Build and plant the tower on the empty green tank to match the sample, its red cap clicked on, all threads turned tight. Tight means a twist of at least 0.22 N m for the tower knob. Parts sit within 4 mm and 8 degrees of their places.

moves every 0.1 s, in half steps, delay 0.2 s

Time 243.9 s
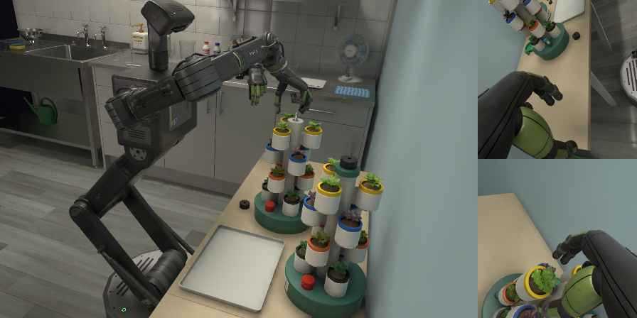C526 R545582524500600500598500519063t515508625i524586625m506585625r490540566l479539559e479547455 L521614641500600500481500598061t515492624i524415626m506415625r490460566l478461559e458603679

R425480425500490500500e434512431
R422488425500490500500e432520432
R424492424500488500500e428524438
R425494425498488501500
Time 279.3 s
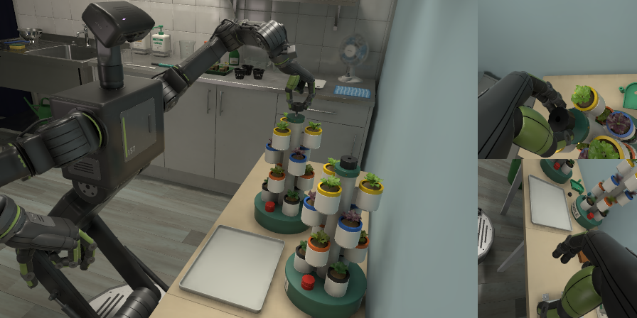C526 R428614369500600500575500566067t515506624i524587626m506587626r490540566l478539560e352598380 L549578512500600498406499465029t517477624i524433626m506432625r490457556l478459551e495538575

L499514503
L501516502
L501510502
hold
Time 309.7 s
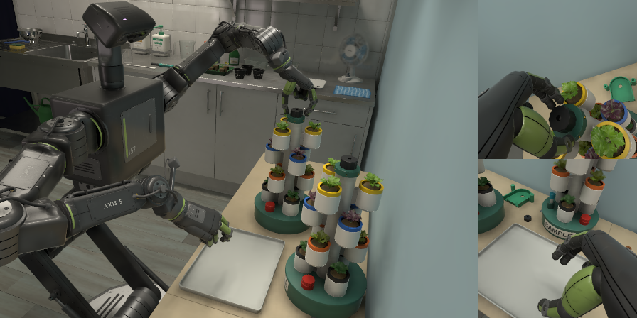C526 R491642436510589544598498482060t515510624i524584626m506585626r490540566l479539560e414588360 L549582513499600500401499487046t515484624i524423625m506422625r490460565l479461559e493539580

R553516592518532488500 L497498499500396500500
R550514592515532490500e610580580 L496498501500402500500e518490410
R546510592510534490500e607572596 L496498501500436500500
R544506593509536492500e598568612
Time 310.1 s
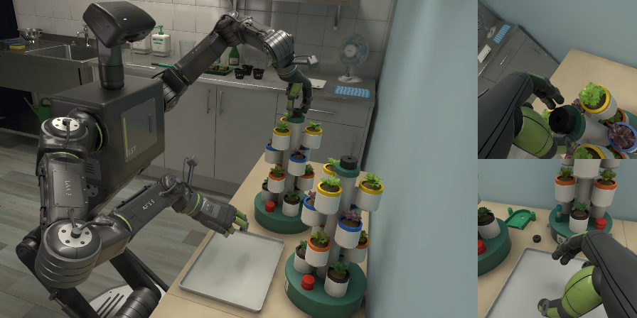C526 R504647455529580552591493460060t515510624i524584626m506585626r490540566l479539560e437605370 L549582513500600500439500421046t515484624i524423625m506422625r490460566l479461559e496531560

R544506593510536493500e583564622
R547510594508534494500e568554628 L498498504500500500500
R552520590505526494500e553542624
R557526584504520495500e541528613
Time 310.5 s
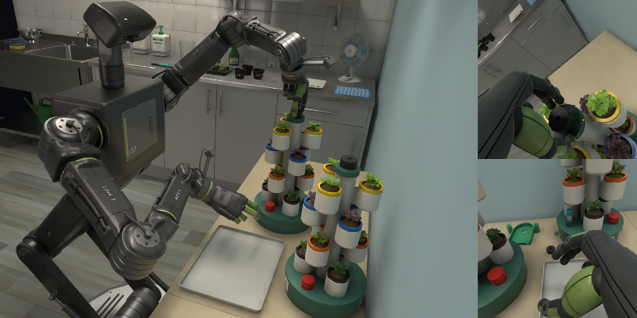C526 R516649475547574548577491437060t515509624i524584626m506585626r490540566l479539560e459620393 L549582513500600500463500407046t515484624i524423625m506422625r490460566l479461559e497531553

R557530570e528516590
R549528554e517508564
R528518527502500499500e508502533
R507506507e502500511
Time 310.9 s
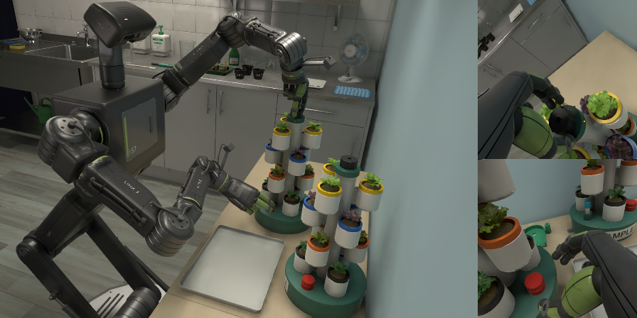C526 R529654493557571542567491426060t515509624i524584626m506585626r490540566l479539560e468627418 L549582513500600500463500407046t515484624i524423625m506422625r490460566l479461559e497531552

hold
hold
hold
L497498499
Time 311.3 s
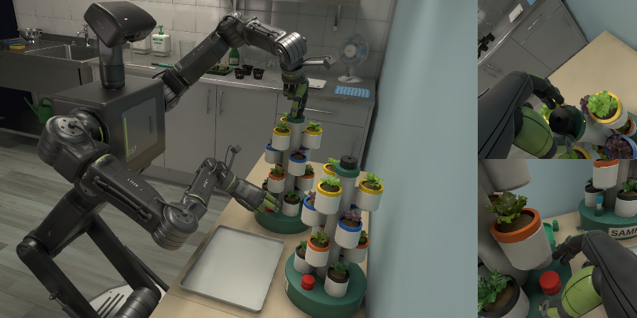C526 R533657497557570543566491426060t515509624i524584626m506585626r490540566l479539560e469627422 L549582513500600500463500407046t515484624i524423625m506422625r490460566l479461559e497531552

hold
R494496499 L494496499
hold
hold
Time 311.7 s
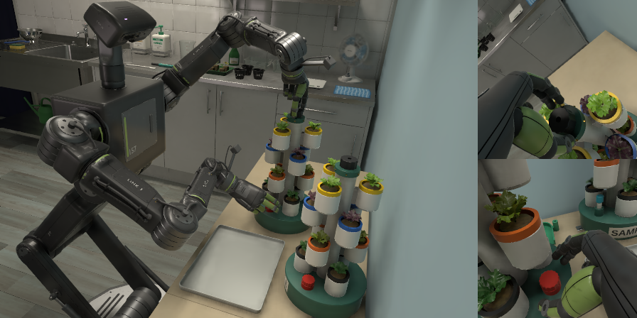C526 R533657497557570543567491426060t515509624i524584626m506585626r490540566l479539560e469627422 L549582513500600500463500407046t515484624i524423625m506422625r490460566l479461559e497531552

hold
R502508499 L499498496t500496500i500503500m500503500
R503518498 L500498493t500495500i500505500m500505500
R505522497 Lt500495500
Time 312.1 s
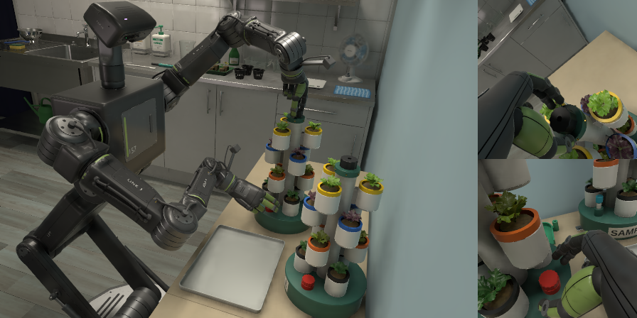C526 R532657497557570543567491426060t515509624i524584626m506585626r490540566l479539560e469627422 L549582513500600500463500407046t515484624i524423625m506423625r490460566l479461559e497531553

R504518495 L496498498500508500500t500496500i500504500m500505500
R499512496499500498500 L497498499500544500500t500496500i500504500m500505500
R496512498 L497498499500582500500t500496500i500504500m500505500
R495514496 L496498501500598500500t500499500i500504500m500499500e482512590
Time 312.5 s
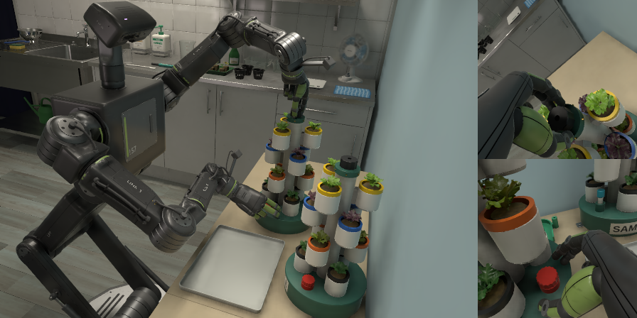C526 R534661496557570543567491426060t515509624i524584626m507584625r490540566l479539560e468629422 L549582512499600500457500410034t515478625i524429625m506428625r490460566l479461559e497531552

R497516495 L497498499498602501500t499493499i499503500m500503499
Rt497499500m498500500 L499498498498602501500t500481495i498509498m500509497r500500498l500500498e485538595
R498516497t496499500 L499500498500604500500t502470490i498515496m500515495r500500497
Rt495499500 L498498497500604500500m500513495l501500497
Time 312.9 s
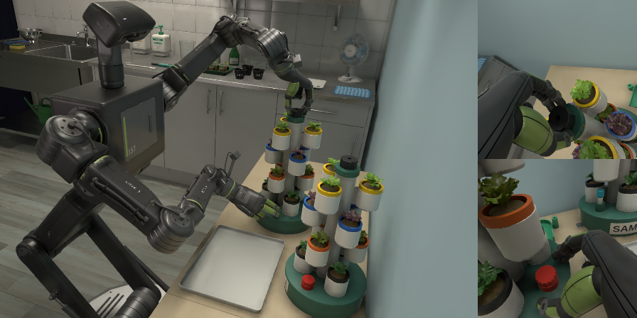C526 R533661496558569543567490426059t518510624i524584626m508585625r490540566l479539560e467629421 L549582513499600500408499461032t516477625i524429626m506429625r490460566l479461559e494534570

Rt495498500m497499501 L499498496500602500500t501478494i499512497m500510497r500500497e495558567
Rt494498500 L499498496500604500500r500500497l501499498
Rm496499501 L499498496500604500500l500500498
Rt493498500 L499498496500602500500t502478493r500500497l500500498e513542515
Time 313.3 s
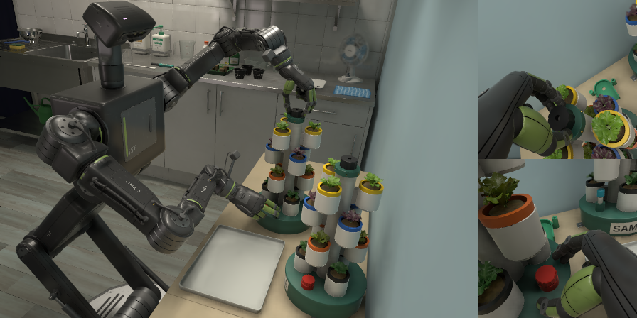C526 R533661496558569543567490426059t518510624i524584626m508585625r490540566l479539560e467629421 L549582513499600500407499537030t515475624i524430626m506430625r490460562l479461556e493546587

Rm496499500 L499498496500600500500i499511497l500500498
Rt493497499m496499500 L499498496500600500500t503475492i498512497m499511496r500499497l500499498
Rt493497499 L498498497500602500500t504471490i498513496m499512495l500499498
Rt492497499 L498498497500604500500t504468488i498515495m500513494r500499498l500499498e544510444
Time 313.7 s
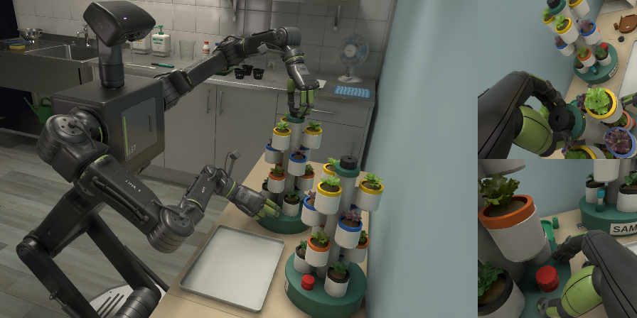C526 R533661496558569543567490426059t517510625i524584626m507585625r490540566l479539560e467629421 L549582513499600500458500591030t515476624i524431625m506431625r490460559l479460554e496555591

Rm496499501 L497498495503606501500t503468488m500513495r500499499
L497498495503604501500l500499499
Rt492498500 L497498495501600502500t501469489r500499499e542498406
Rt492498500 L495496496500566500500
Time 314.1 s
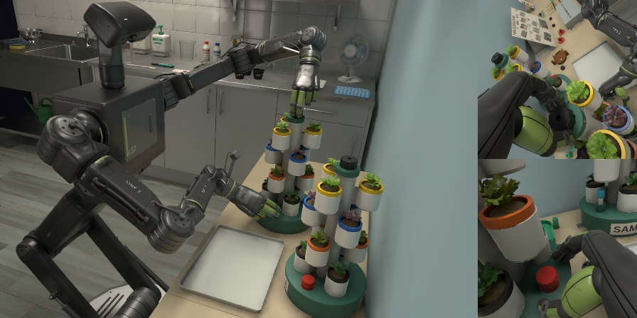C526 R534661496558569543567490426060t516509624i524584626m507584625r490540566l479539560e467630421 L549583513500600500533500594029t517476624i524431625m506432625r490459557l478459551e505558579

L495496496502526499500
Rt492498500 L495496496503506501500
R495518496
Rt491498499
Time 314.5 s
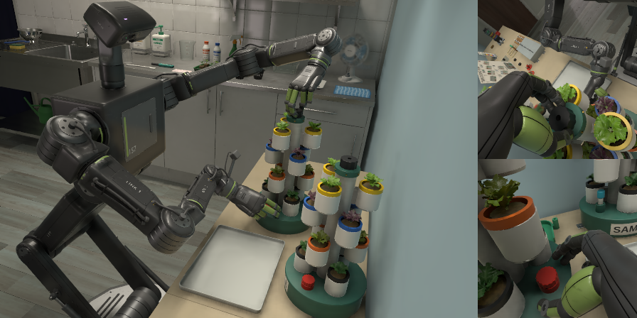C526 R534661496558569543567489426060t516509624i524584626m506584625r490540566l479539560e467629421 L549583513500600499566501575029t517476624i524431625m506432625r490458556l478458551e511558567

Lt499474492i499512497m500509497r500499500
Lt499490498i500505499m500504499
Lt500501500i500499500m500499500r500501500
Rm497500500 Lt500503500i500497500m500497500r500501500
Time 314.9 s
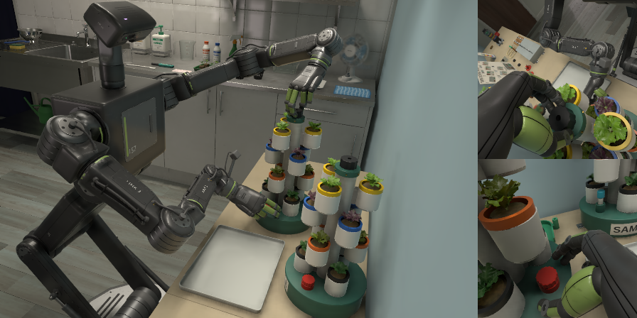C526 R534661496558569543567490426060t516509624i524584626m506584625r490540566l479539560e467629421 L549583513500600499566501575030t517476624i524431625m506432625r490458556l478458551e511558566

L496498498t500504500i500495500m500495500
Rt491498499 Lt499507499i500492500m500492500r500502502l500500502
Lt498506499i500495500r500501506l500501503
Rm497501501 Lt498503500r500501505l501503504
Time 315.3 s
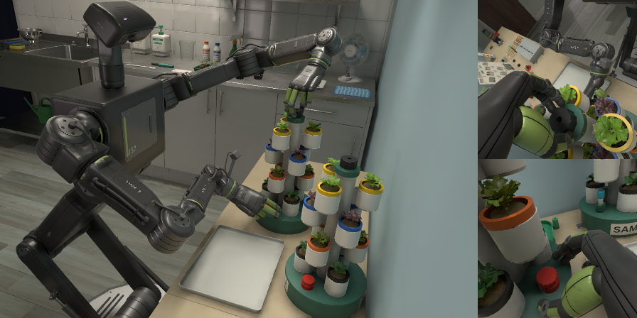C526 R534661496558569543567490426060t516509624i524584626m506584625r490540566l479539560e467629421 L549582512500600500567501575039t517481625i524427625m506428625r490458556l478458551e511558566

Lt499499500l501502505
Rt490498499 Lr500500502l500500503
L499498498500496500500m501500500r500500502l500500503
L499498498502462499500r500500502
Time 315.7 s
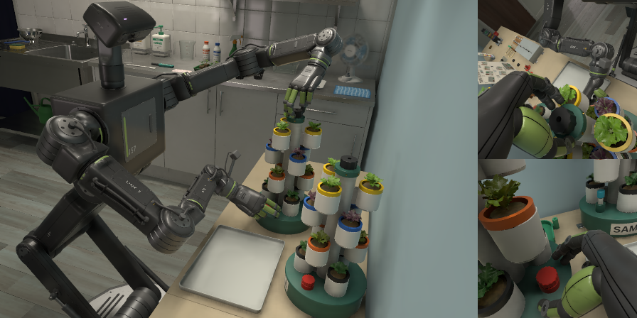C526 R534661496558569543567490426060t516509624i524584626m506584625r490540566l479539560e467629421 L549582512500600500566500575047t515485624i524423625m506423625r490460562l479461556e511558566

L499498498502422499500r500500502
Rm498501501 L497498502499400498500r500500502l500500501e455494591
L497498502499396498500
Rt490499500m498501501 L497498499499396498500r500500502
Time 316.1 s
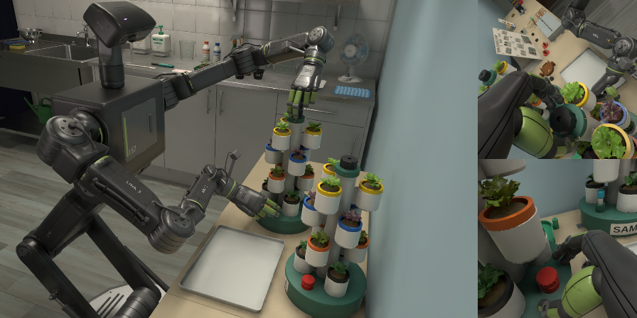C526 R534661496559569543567490426060t515509624i524584626m506584625r490540566l479539560e467630421 L549583512500600501534499594046t515484624i524423625m507423625r491460564l478461558e508558574

L499498496499398498500
L499498496497400499500e459476535
L499498498497400499500
Rt489497499 L497498499500400500500
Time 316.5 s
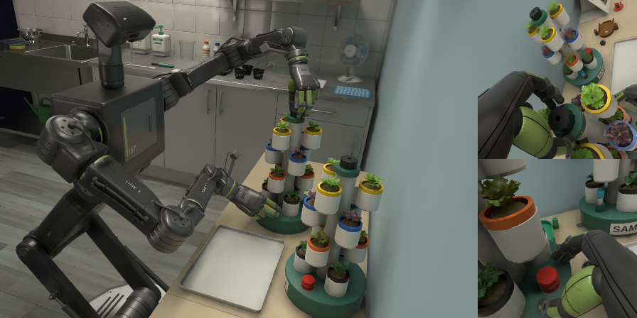C526 R533661496558569543567490426059t516510625i524584626m506585625r490540566l479539560e467630421 L549583513500600501458499591046t515484624i524423625m507423625r491460566l478461559e498557589

L499498498500398500500
Rt495500499m499499500 L501498497500396500500e491442462
Rt499505499i500498499m500496499r500500498l500500498 L501498497499396498500
Rt499506499i500497499r500500497 L501498497499398498500
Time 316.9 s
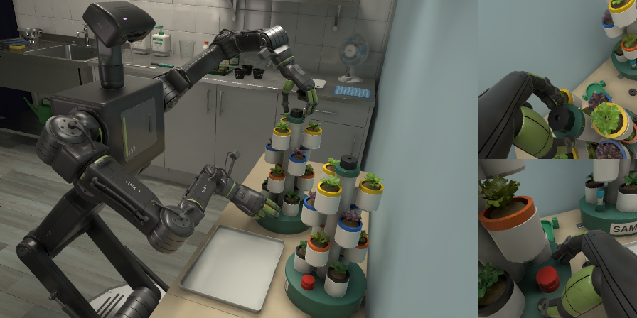C526 R533661496558569543567490426059t516510625i524584626m506585626r490540566l479539560e467630421 L549583513499600500407499538046t515484624i524423625m507423625r491460566l478461559e492548590

Ri500498500m499497500r500500497l501500497 L501498497500398500500e509444417
Rt498504500m498497500r500500497 L501498497500396500500
Rt497502500i500501500m498498500r500500497l500500498 L499498498500396500500e513462402
Rr500501498l500501498 L499500498500398500500
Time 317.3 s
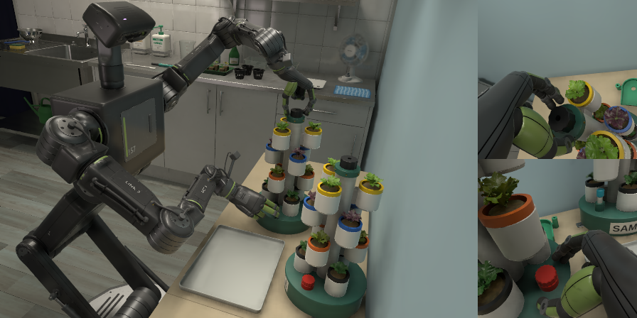C526 R533662496558569543567490426058t518511624i524582625m508585625r490540563l479539557e467630421 L549582512500600499407500463046t515484624i524423625m507423625r491460566l478461559e493536575

Rt497501500r500501500l500500499 L499498498500400500500
Ri500501500r500500501l500500501 L498500497500432500500
Rr500500502 L499500498500474500500
Rt497501500r500500502l500500502
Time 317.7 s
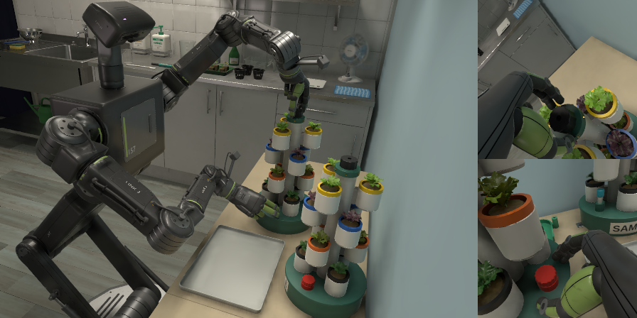C526 R533662496558569543567490426058t518510624i524582625m509585625r490541561l479540555e467630421 L549582512500600499457500410046t515484624i524423625m507423625r491460566l478461559e496530555

Ri500501500m498499501 L498498501
Rt497500500r500500501 L499498498t500497500i500503500m500503500
Rr500500501 L501498497501500502500t500495500i500505500m500504500
Rl501500501 Lm500504500
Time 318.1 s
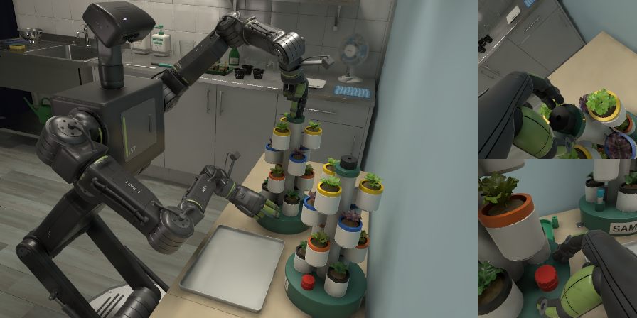C526 R533662496558569543567490426059t518510624i524583625m509585625r490541563l478540558e467630421 L549582513500600499461499408046t515484624i524423625m507423625r491460566l478461559e497531553

Rr500500501 Lt500496500i500504500m500504500
L500500500502504499500t500497500i500504500m500504500
L498500501500534500500t499497500i500504500m500504500e489492527
L497498499500574500500t499497500i500504500m500499500
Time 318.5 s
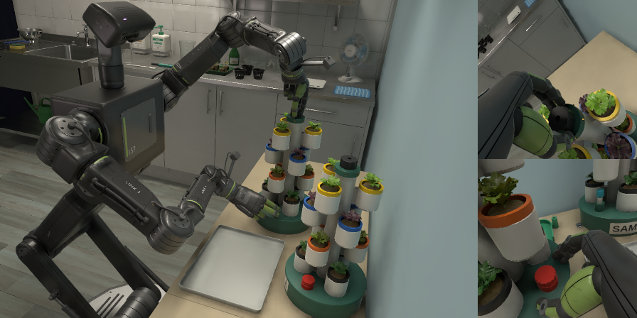C526 R533662496558569543567490426059t518510624i524584625m509584625r490541565l479540558e467630421 L549582512499600500461500408035t516479624i524429625m507428625r491460566l478461559e497531552

L497498499500596500500t500499500i499501500m500501500
L498498501500602500500t501486497i499506499m499507498r500500498l501500499e483524596
L498498501500602500500t502474493i498513497m499513496r500500497l501500497
L497498499500602500500t502468489i498516495m499514495
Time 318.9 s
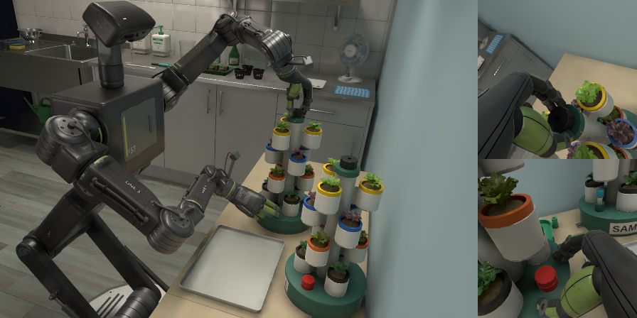C526 R533662496558569543567490426059t519510624i524584625m509584625r490541565l479540559e467629421 L549583512499600500418500442033t516478624i524430625m507429625r491460566l478461559e495531564

L499498498500602500500t501469489r500500497l501500497e490554584
L500498500500598500500t501469489i498518495m500515495r500500497
L500498500500566500500t500469489l500500498
L500498500498528501500r499500497l500500498
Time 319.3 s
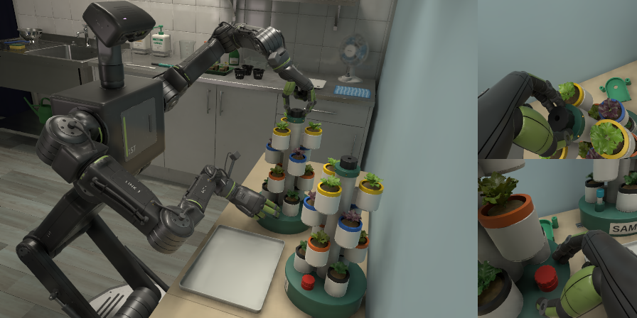C526 R533662496558569543567490426059t519510624i524584625m509584625r490541565l479540559e467629421 L549583512500600501401500515030t517476624i523431625m505431625r491460563l479461556e492541583

L501498497
Lr500500497l500499498
L499498498
hold
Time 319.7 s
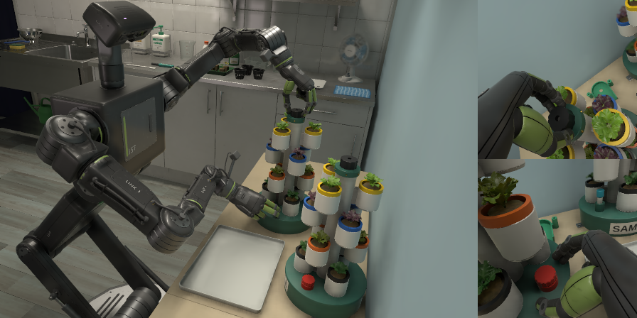C526 R533662496558569543567489426059t519510624i524584625m509584625r490541565l479540559e467629421 L549583513500600500407500536030t517476624i524431625m506431625r490460559l479460553e492546588

Lt499468488r500499499l500499499
L501498497
hold
Lr499499499l500499499
L499498498
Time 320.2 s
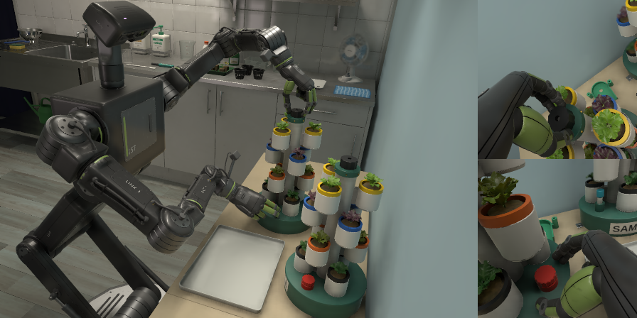C526 R533662496558569543567489426059t519510624i524584625m509584625r490541565l479540559e467629421 L549583512500600500406500535030t516476624i524431625m506431625r491460557l478459552e492546588

hold
L499498498500516500500r500498499
L499498498501554502500
L499498498500576500500
